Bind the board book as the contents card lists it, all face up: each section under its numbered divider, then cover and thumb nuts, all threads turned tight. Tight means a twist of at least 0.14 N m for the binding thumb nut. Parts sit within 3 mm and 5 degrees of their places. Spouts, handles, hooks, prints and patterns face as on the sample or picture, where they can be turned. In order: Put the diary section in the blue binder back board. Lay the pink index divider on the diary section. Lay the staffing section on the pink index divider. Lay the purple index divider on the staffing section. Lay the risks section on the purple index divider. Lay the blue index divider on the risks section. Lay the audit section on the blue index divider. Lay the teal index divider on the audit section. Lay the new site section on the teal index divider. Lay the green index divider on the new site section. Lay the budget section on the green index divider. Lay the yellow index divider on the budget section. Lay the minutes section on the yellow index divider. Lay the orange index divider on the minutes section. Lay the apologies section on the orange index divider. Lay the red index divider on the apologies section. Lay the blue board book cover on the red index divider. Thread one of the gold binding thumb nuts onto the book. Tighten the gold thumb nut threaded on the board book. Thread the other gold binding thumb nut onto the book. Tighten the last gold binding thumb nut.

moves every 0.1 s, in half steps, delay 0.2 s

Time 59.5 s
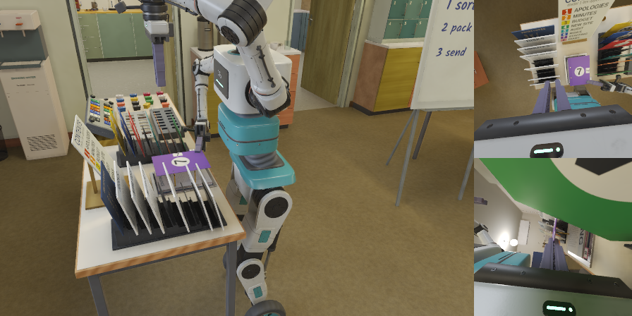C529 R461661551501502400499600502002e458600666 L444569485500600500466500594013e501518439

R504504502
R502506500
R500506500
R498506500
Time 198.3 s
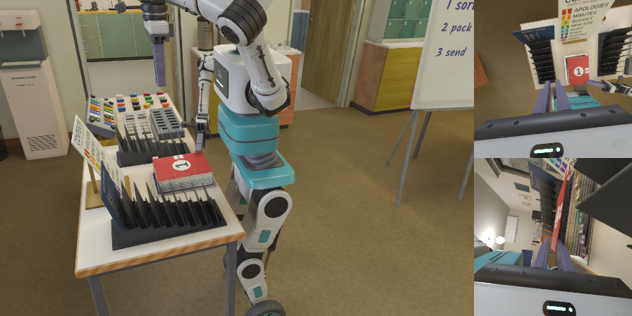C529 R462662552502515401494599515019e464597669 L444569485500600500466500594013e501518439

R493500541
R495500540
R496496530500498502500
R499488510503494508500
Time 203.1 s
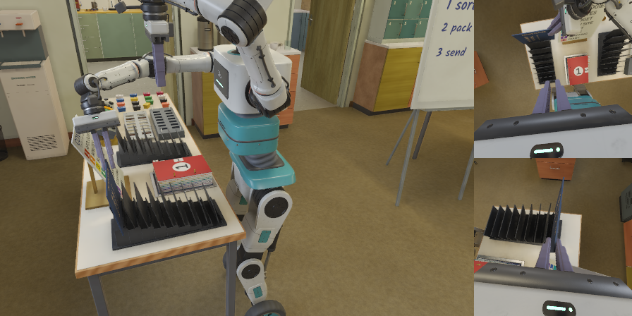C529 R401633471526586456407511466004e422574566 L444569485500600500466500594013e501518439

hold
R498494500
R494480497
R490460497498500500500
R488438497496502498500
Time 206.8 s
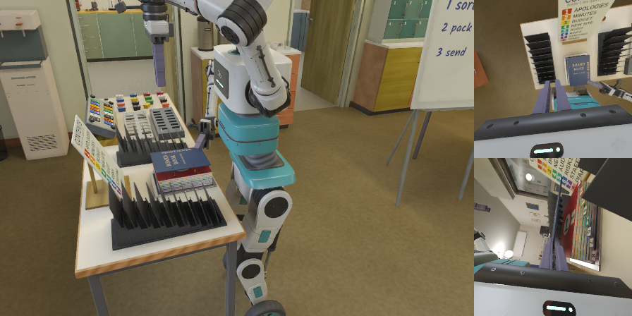C529 R460658551484503401497600503003e474603671 L444569485500600500466500594013e501518439

hold
hold
R500502498
R498504498500500502500
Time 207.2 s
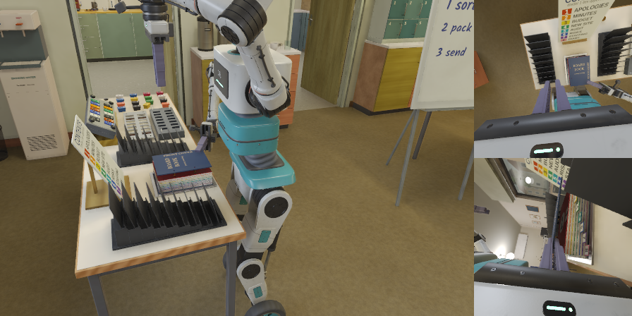C529 R461660552483502401499600502003e475605670 L444569485500600500466500594013e501518439

R498504498
R500504500
R500506500
R500506500
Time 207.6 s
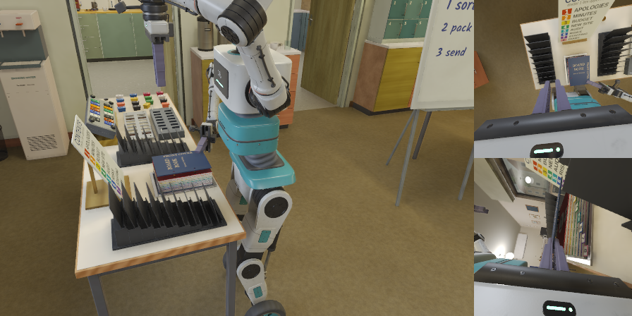C529 R461661551483502401499600503003e475605670 L444569485500600500466500594013e501518439

R500508500
R500508500
R500500500508500503500
R500492500517500506500
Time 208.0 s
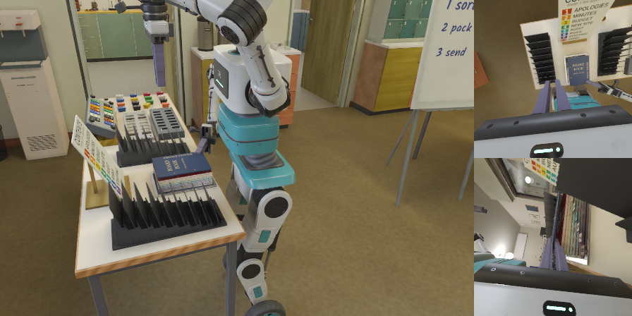C529 R461663551483502401499600503003e476607670 L444569485500600500466500594013e501518439

R502488498517500508500
R502492498511500507500
R500494498
hold
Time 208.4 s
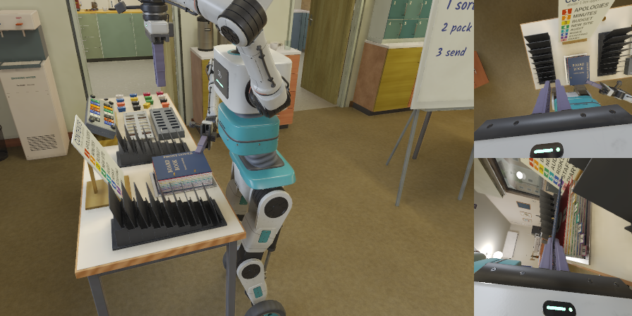C529 R461662551483513402494599514003e475602671 L444569485500600500466500594013e501518439

R500498500500500500500
hold
hold
R500500500500500500515
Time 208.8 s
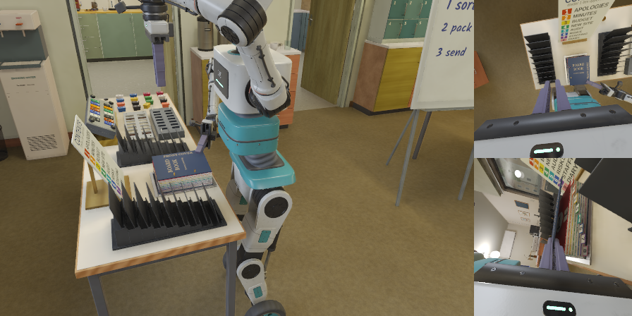C529 R461661551483514403494599516003e475600672 L444569485500600500466500594013e501518439

hold
hold
hold
R500500502
R498500514
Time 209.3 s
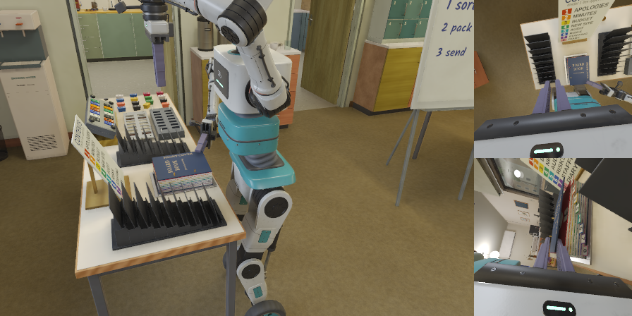C529 R461661551483515403494599516018e475600672 L444569485500600500466500594013e501518439

R497500528
R493500537
R493498539
R495496522504496500500
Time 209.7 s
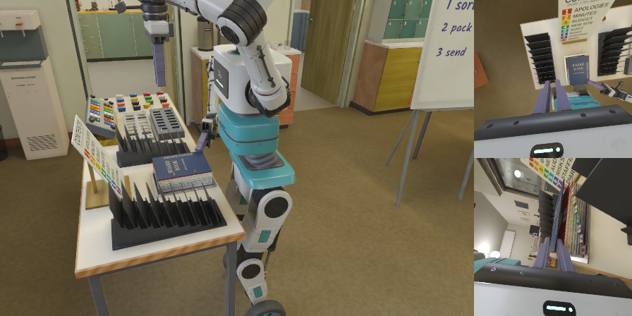C529 R461661554483514403494599516018e474598672 L444569485500600500466500594013e501518439

R497492496510492499500
R492486465516486498500
R488484446523482497500
R481484455520486498500
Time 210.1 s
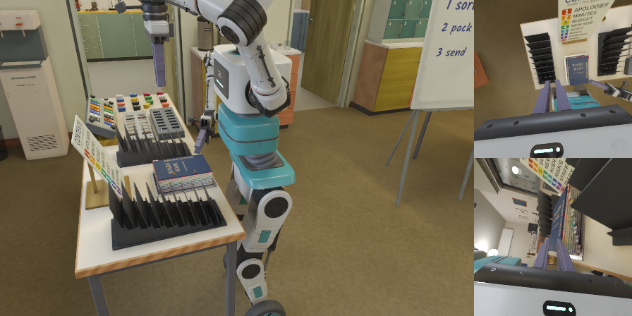C529 R460660559486518403494598519018e471591673 L444569485500600500466500594013e501518439

R475486473516492500500
R474490481514492500500
R472490483512492499500
R467490488512496499500
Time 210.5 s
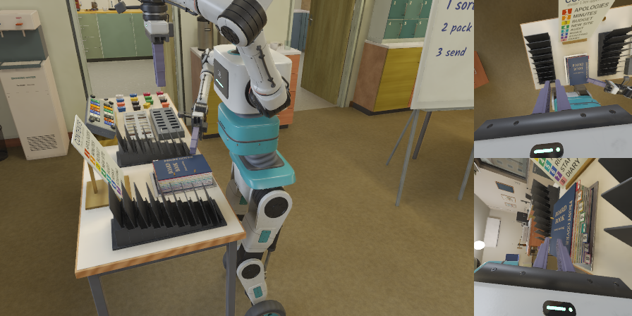C529 R456657550496531405492595531018e468590672 L444569485500600500466500594013e501518439

R463488491512498499500
R461488493512496501500
R460490495512496501500e481492494
R454490496514496500500
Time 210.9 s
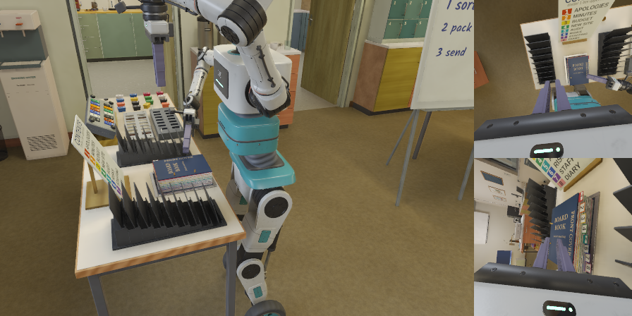C529 R449655546500541409491591541018e463588671 L444569485500600500466500594013e501518439

R438486497518494500500
R418482496522494503500
R406480495526496503500
R402480492528496503500
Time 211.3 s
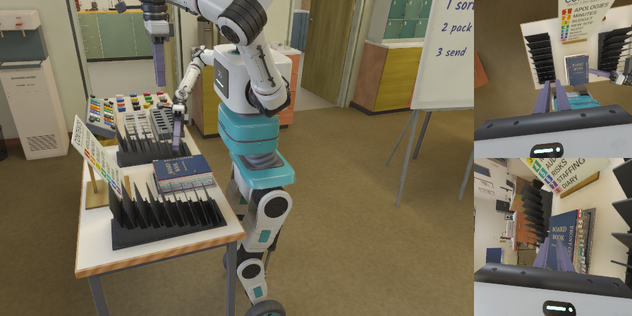C529 R440652545503550413488586549018e457587668 L445569485500600500466500594013e501518439

R400478490530496506500
R401480488530496506500
R399482488530494506500e424486430
R398486494532494506500
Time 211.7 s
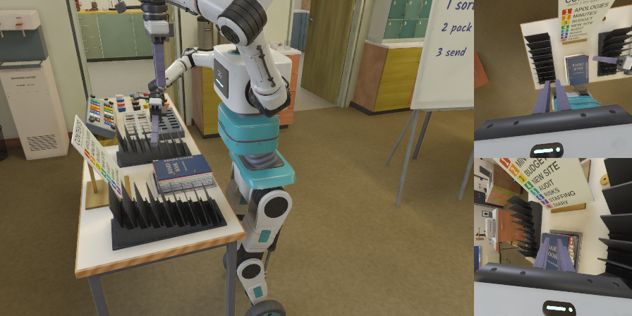C529 R416647544505568427483572567018e444587660 L444569485500600500466500594013e501518439

R395494501533496508500
R392502509533496508500
R393514521535494508500
R396528530535494508500
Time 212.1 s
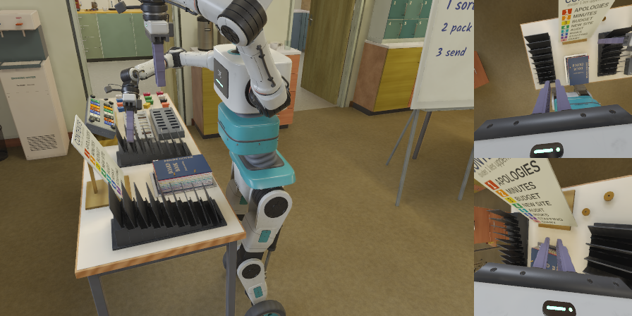C529 R393644542504584446477554581018e428584644 L444569485500600499466500594013e501518439

R403548533535494508500
R414564532535496508500
R426582529533496508500
R441590525531496508500
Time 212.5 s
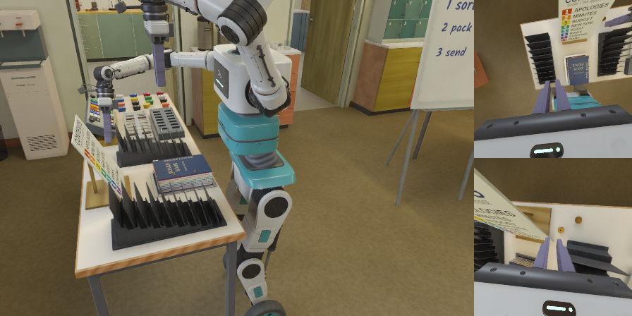C529 R370650548502595470470529591018e418582625 L444569485500600499466500594013e501518439

R458586517525496507500
R471572511519496506500
R481554508512498503500
R489534505506498503500
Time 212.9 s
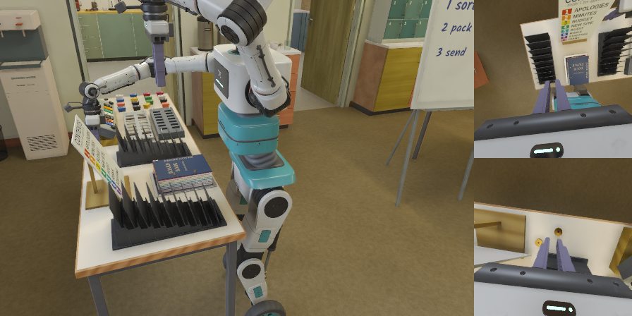C529 R357667553499600492467507594018e415586605 L444569485500600499466500594013e501518439

R498518504
R500506502502500502500
hold
hold
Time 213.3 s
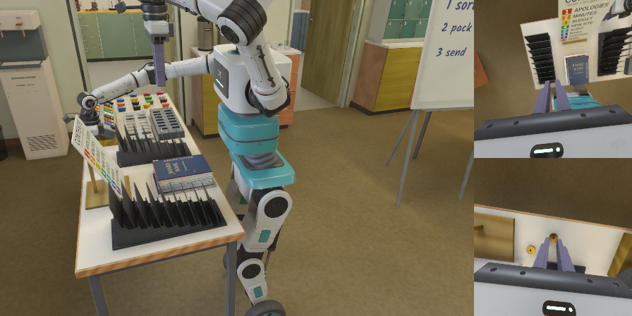C529 R354675554497600498465501594018e415590598 L444569485500600500466500594013e501518439

R500500500500500500520
hold
hold
hold
